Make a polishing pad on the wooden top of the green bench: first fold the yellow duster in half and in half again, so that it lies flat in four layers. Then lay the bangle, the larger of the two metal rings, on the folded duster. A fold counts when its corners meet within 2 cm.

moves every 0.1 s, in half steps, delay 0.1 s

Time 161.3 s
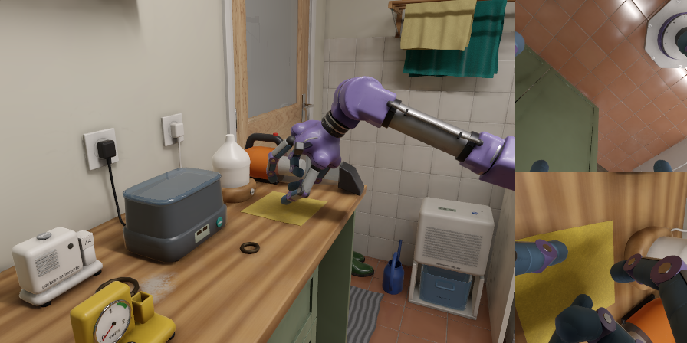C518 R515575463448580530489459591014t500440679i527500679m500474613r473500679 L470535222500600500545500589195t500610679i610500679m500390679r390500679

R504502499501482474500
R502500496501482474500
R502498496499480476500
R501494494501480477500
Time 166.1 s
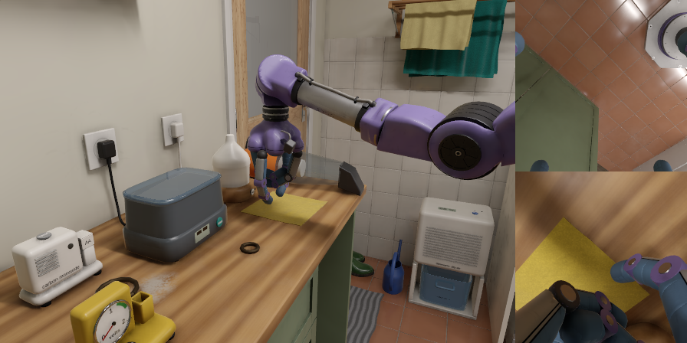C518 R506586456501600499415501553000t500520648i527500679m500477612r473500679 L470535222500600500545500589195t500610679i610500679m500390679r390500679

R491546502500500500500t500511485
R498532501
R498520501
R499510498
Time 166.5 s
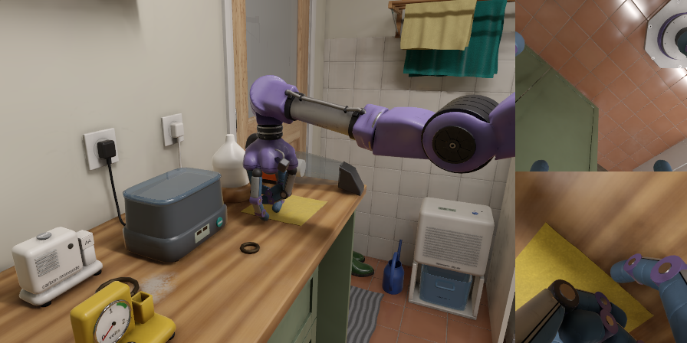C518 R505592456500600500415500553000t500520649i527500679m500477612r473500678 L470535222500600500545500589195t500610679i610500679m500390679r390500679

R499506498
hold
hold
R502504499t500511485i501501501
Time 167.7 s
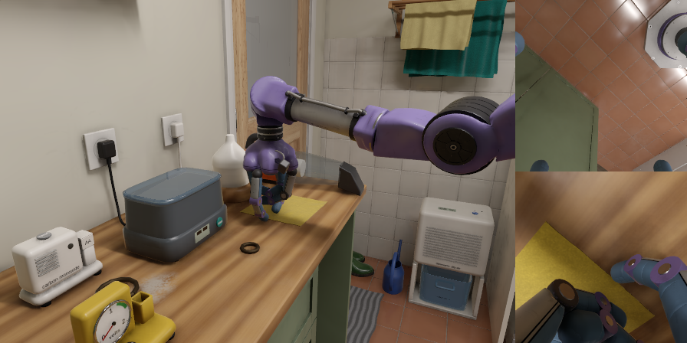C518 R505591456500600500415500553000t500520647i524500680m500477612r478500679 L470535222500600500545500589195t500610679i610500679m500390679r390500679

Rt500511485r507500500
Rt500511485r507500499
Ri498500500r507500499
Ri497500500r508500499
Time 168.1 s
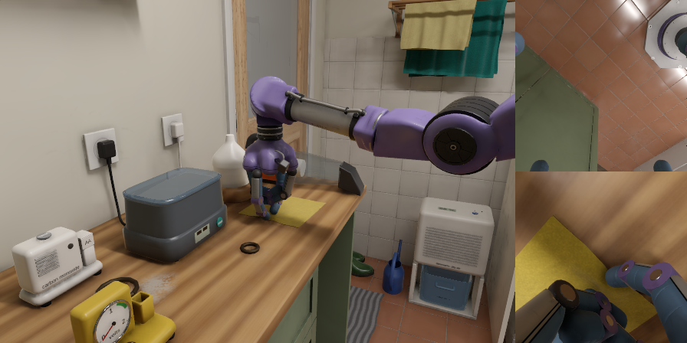C518 R505591456500600500415500553000t500520648i519501679m500477611r485500678 L470535222500600500545500589195t500610679i610500679m500390679r390500679

Rt500511485r509500498
Rt500511485
Rr505500498
Rt500510486r502500499
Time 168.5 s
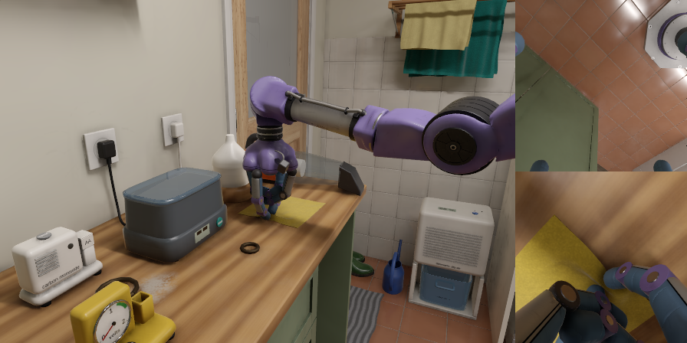C518 R505591456500600500415500553000t500520647i517501679m500478612r494500676 L470535222500600500545500589195t500610679i610500679m500390679r390500679

Rt500510486
hold
R501500502t500510485
R504492505t500511485
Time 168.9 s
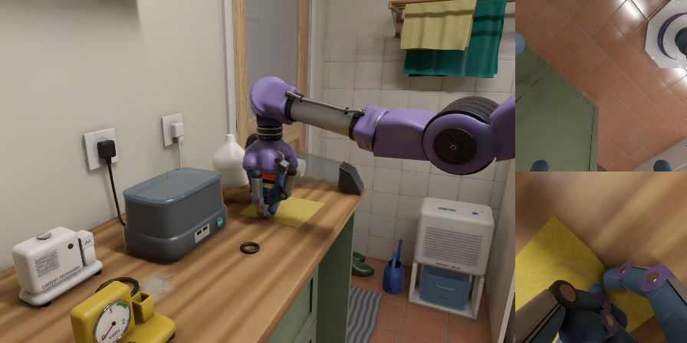C518 R505591456500600500415500553000t500520647i517501679m500477611r494500676 L470535222500600500545500589195t500610679i610500679m500390679r390500679

R508482511i499500500
R516476525498500501500t500511486
R524476539495500504500t500511485
R531478549492500506500t500510486i499500500
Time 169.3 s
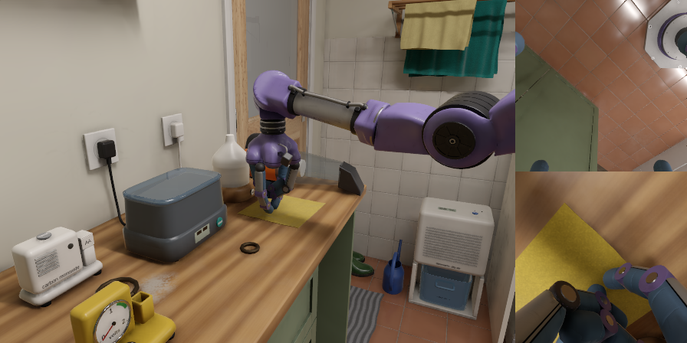C518 R508587461499600498415500553000t500520646i516501679m500478612r494500676 L470535222500600500545500589195t500610679i610500679m500390679r390500679

R535484554490500507500
R537490557494500509500
R536498555500500513500t500510485
R531506549508500507500t500511485
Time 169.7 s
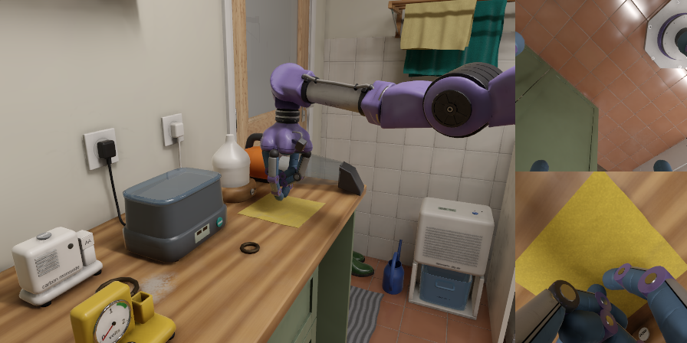C518 R517585474491599494415496553000t500520647i515500679m500477611r494500676 L470535222500600500545500589195t500610679i610500679m500390679r390500679

R525510541517500500500
R516512528522500493500t500511486
R513514518521500492500t500511485
R504508509t500510486
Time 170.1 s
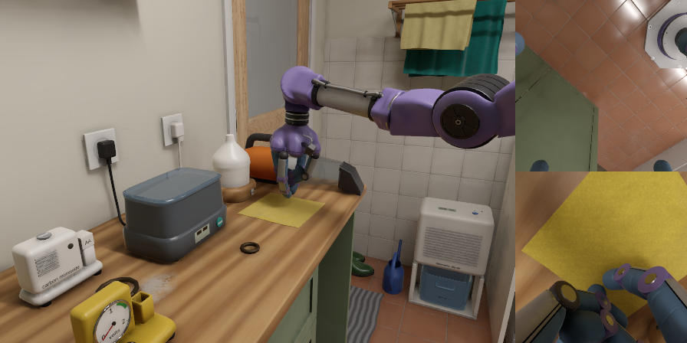C518 R520587479495600507415492552000t500520646i515501679m500478611r494500676 L470535222500600500545500589195t500610679i610500679m500390679r390500679

hold
R500500500502502499500
Rt500510485
Rt500511485
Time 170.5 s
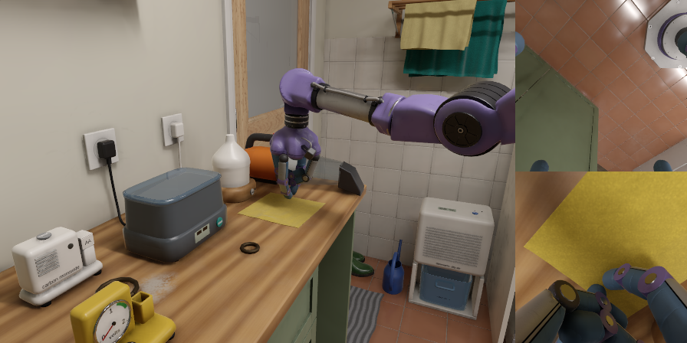C518 R520588480496600509415492552000t500520647i515500679m500477611r494500676 L470535222500600500545500589195t500610679i610500679m500390679r390500679

Ri507500500r493500501
Rt500511486
Ri507500500r493500501
Rt500510486i508500500r493500501
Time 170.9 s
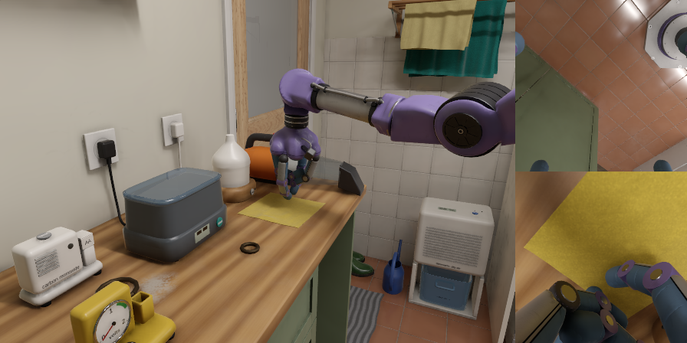C518 R520588480496600509415492552000t500520646i521500679m500478611r488500677 L470535222500600500545500589195t500610679i610500679m500390679r390500679

Rr493500501
Rr493500500
Rt500510485r492500501
Rt500511485r490500502
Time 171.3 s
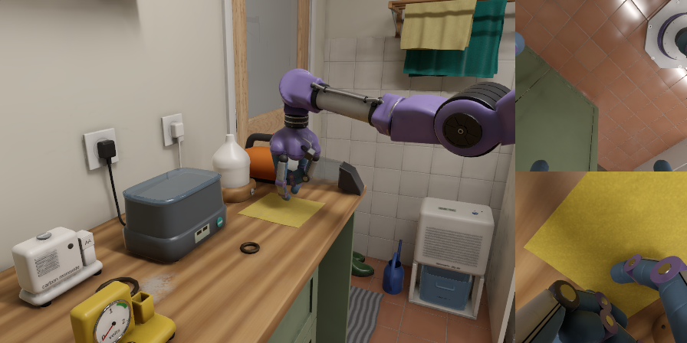C518 R520588480496600509415492552000t500520647i527500679m500477611r480500677 L470535222500600500545500589195t500610679i610500679m500390679r390500679

hold
Rt500511486
hold
hold
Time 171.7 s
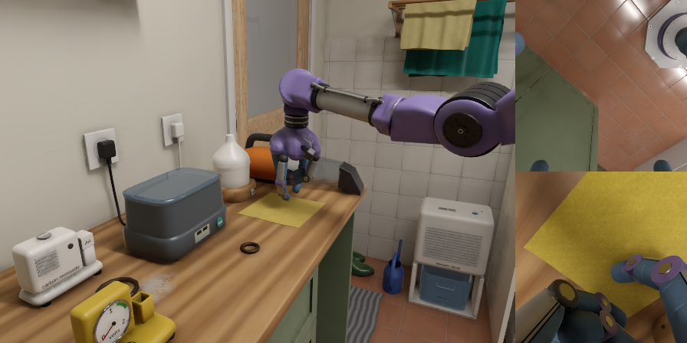C518 R520588480496600509415492552000t500520649i527500679m500477610r473500679 L470535222500600500545500589195t500610679i610500679m500390679r390500679

R487498480497500500500
R472496456493500498500
R457496435492500496500t500511485
R450496425492500496500
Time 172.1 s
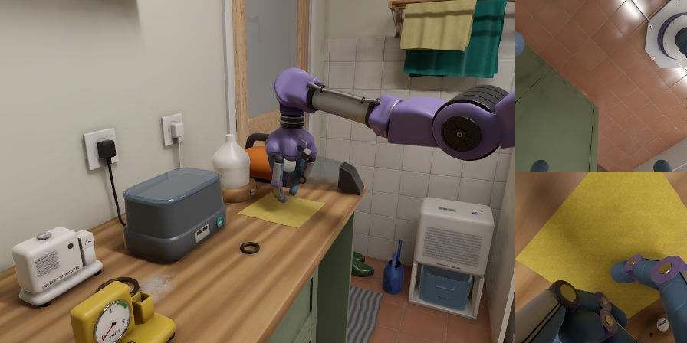C518 R515587471497600505415495553000t500520647i527500679m500477611r473500679 L470535222500600500545500589195t500610679i610500679m500390679r390500679

R450498422492500496500
R456502428492500496500
R467514445493500498500t500511485
R478522464t500511485
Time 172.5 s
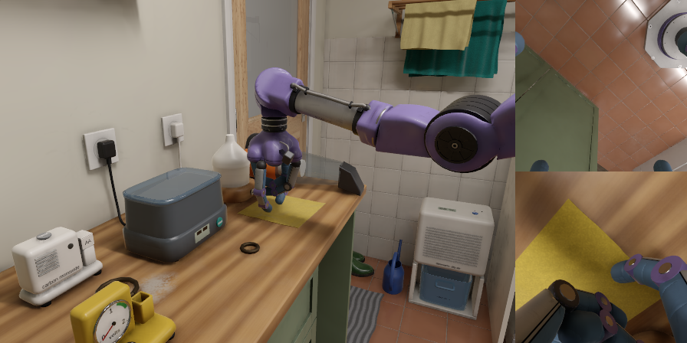C518 R506588456500600501415499553000t500520648i527501679m500477610r473500679 L470535222500600500545500589195t500610679i610500679m500390679r390500679

R491522484
R496516495
hold
Rt500511485
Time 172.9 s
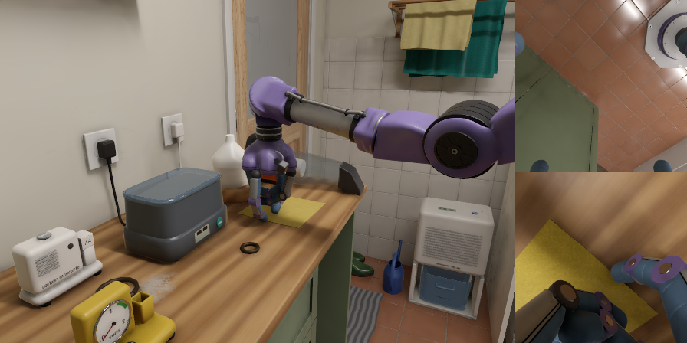C518 R505591454500600500415500553000t500520647i527500679m500477611r473500679 L470535222500600500545500589195t500610679i610500679m500390679r390500679

hold
hold
Ri493500500r507500500
hold
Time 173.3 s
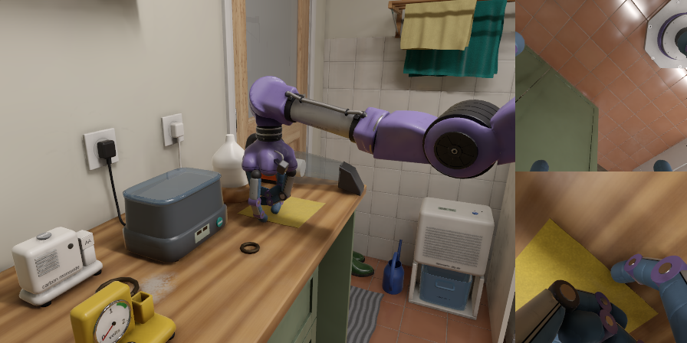C518 R505591454500600500415500553000t500520648i526500679m500477611r474500679 L470535222500600500545500589195t500610679i610500679m500390679r390500679

Rt500511485i493500500r507500500
Ri493500500r507500500
Ri493500499r507500499
Ri493499499r507500499
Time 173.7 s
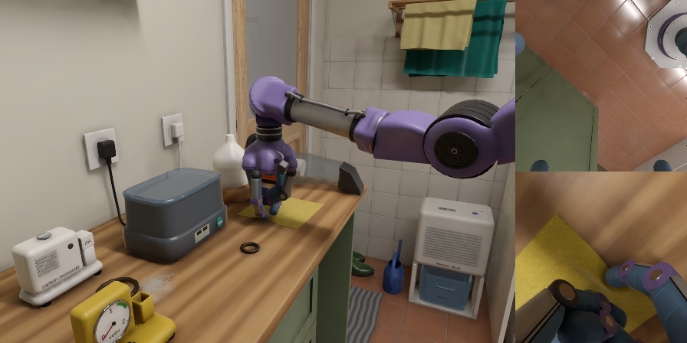C518 R505591454500600500415500553000t500520647i516500679m500477611r484500679 L470535222500600500545500589195t500610679i610500679m500390679r390500679

Rt500511485i491500498r509500498
Ri491500497r509500497
Ri492500497r507500497
Rt500511485
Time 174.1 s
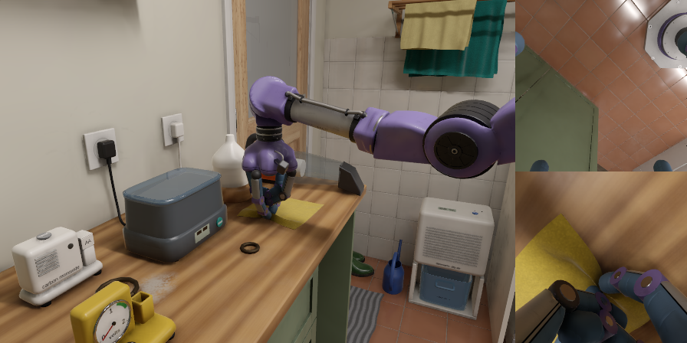C518 R505591454500600500415500553000t500520648i510500678m500477610r491500677 L470535222500600500545500589195t500610679i610500679m500390679r390500679

Rt500511485
hold
Rt500510486
R502492506m500497502
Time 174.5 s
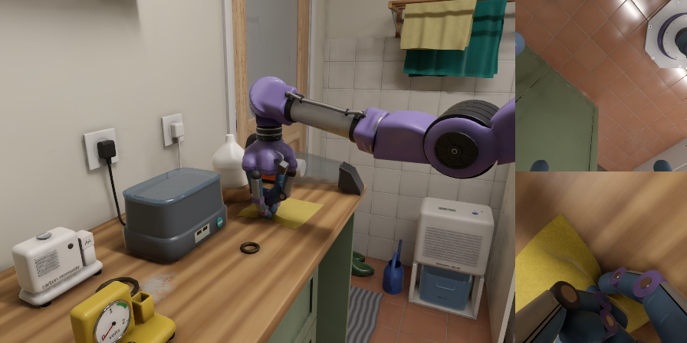C518 R505591454500600500415500553000t500520647i510500678m500477611r490500678 L470535222500600500545500589195t500610679i610500679m500390679r390500679

R506482511
R507478512t500510485
R507482510
R505490506t500511486
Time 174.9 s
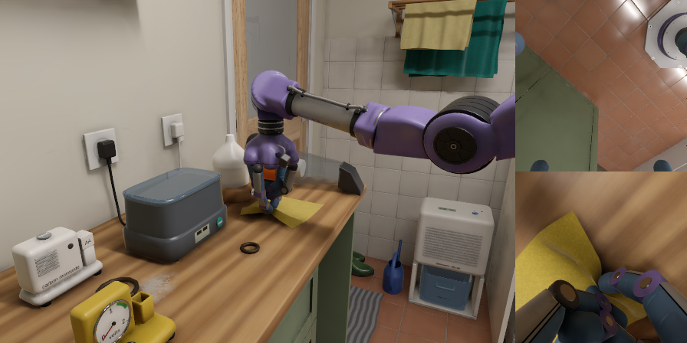C518 R506587457499600500415500553000t500520647i510500678m500477610r490500678 L470535222500600500545500589195t500610679i610500679m500390679r390500679

R502496503
hold
Rt500510486
R502500503
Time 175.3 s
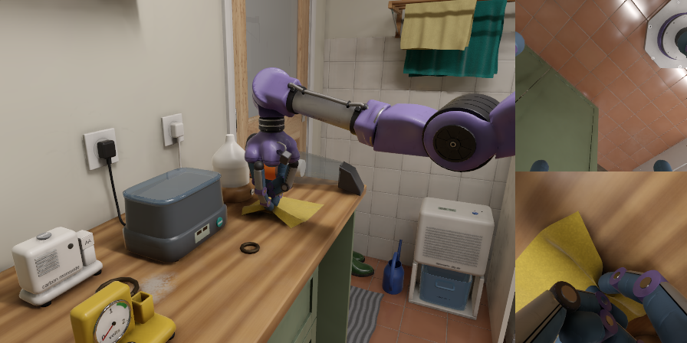C518 R506587457500600500415500553000t500521646i510500678m500477611r490500678 L470535222500600500545500589195t500610679i610500679m500390679r390500679

R509496516496500501500
R520490530492500503500t500510486
R530488547492500509500t500510485
R536492555492500513500t500511486
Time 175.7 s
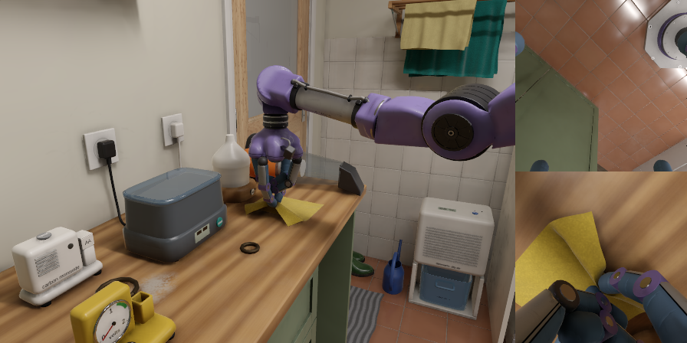C518 R510586463497600496415500553000t500520647i510500678m500477610r490500678 L470535222500600500545500589195t500610679i610500679m500390679r390500679

R537498557495500514500
R532506551500500513500
R524512539t500510486
R517516530
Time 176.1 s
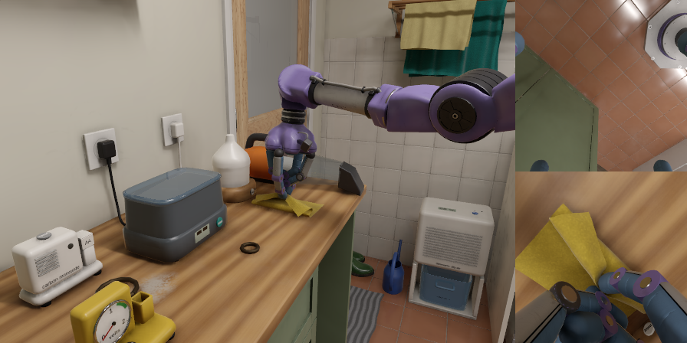C518 R517587474489599493415494553000t500521647i510500678m500477610r490500678 L470535222500600500545500589195t500610679i610500679m500390679r390500679

R509510516m500497502
Rt500510486
Rt500510485
Rt500510486
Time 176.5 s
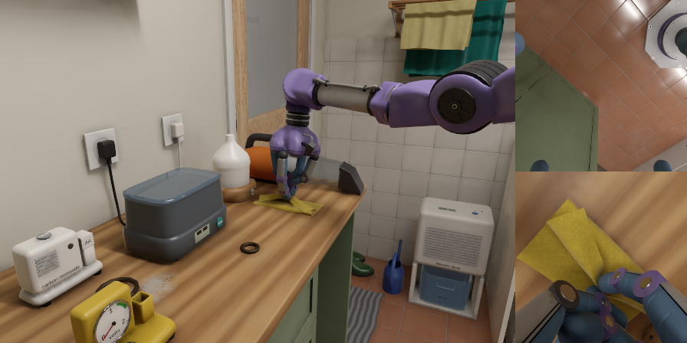C518 R518588475489599494415494553000t500520647i510500678m500477610r490500678 L470535222500600500545500589195t500610679i610500679m500390679r390500679

hold
Rt500511486
Rt500510486i507500501r493500501
hold
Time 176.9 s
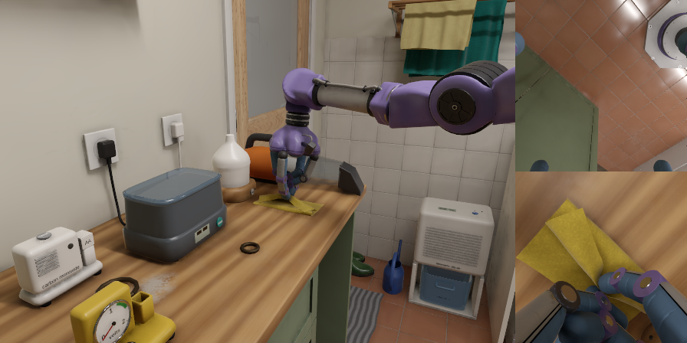C518 R518588475489599494415494553000t500520646i510500678m500477610r490500677 L470535222500600500545500589195t500610679i610500679m500390679r390500679

Ri507500501r493500501
Ri507500501r493500500
Rt500510485i507500500r493500500
Rt500510486i507500500r493500500
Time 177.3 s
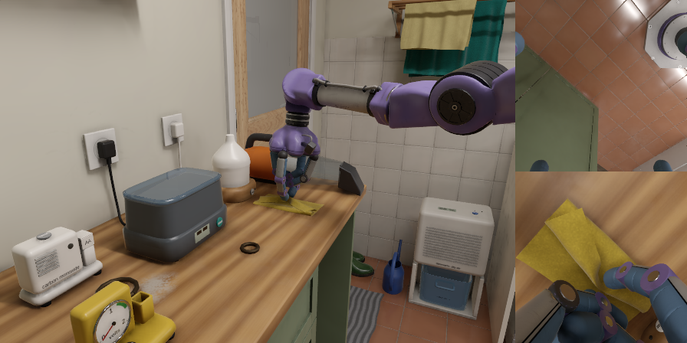C518 R518588475489599494415494553000t500520646i520500678m500477610r480500678 L470535222500600500545500589195t500610679i610500679m500390679r390500679

Rt500511486i508500500r492500501
hold
Rt500510486
Rt500510486
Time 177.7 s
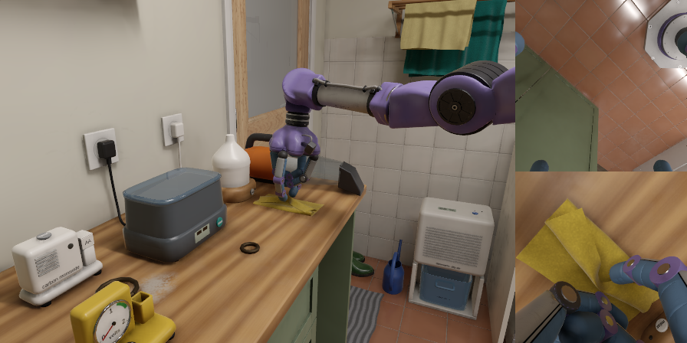C518 R518588475489599494415494553000t500521646i527500678m500478610r473500679 L470535222500600500545500589195t500610679i610500679m500390679r390500679

hold
hold
R499486498500498500500
R498472494500496500500
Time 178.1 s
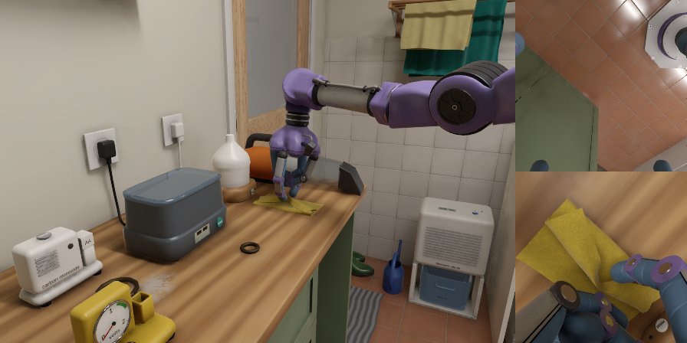C518 R518587475489599494415494552000t500521646i527500679m500477610r473500679 L470535222500600500545500589195t500610679i610500679m500390679r390500679

R498466491500486500500
R499472488502472499500
R497480490504456499500
R496490488504446499500t500510486
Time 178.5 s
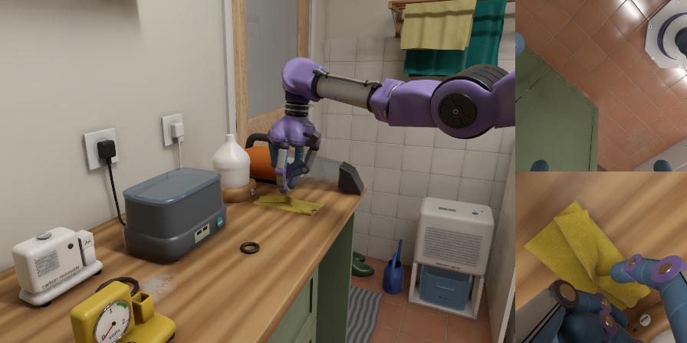C518 R517581473491599494405493529000t500520647i527500679m500477609r473500679 L470535222500600500545500589195t500610679i610500679m500390679r390500679

R497492490503444498500
R497492490503444498500
R499492488506444498500
R499492488506442498500t500511485
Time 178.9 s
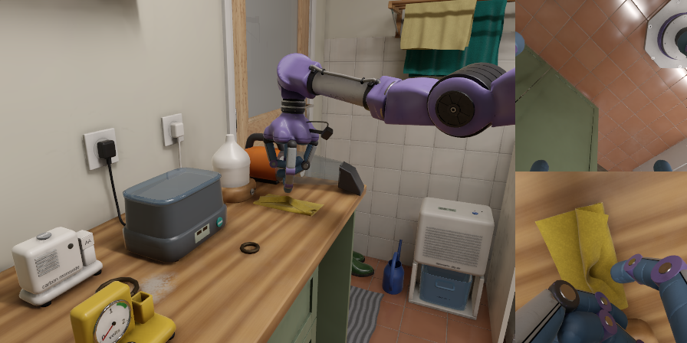C518 R517579471495600494401494487000t500520646i527500679m500477610r473500679 L470535222500600500545500589195t500610679i610500679m500390679r390500679

R497494490506442498500
R497492490504442499500
R499492488504442499500
R499492488505442496500t500510486
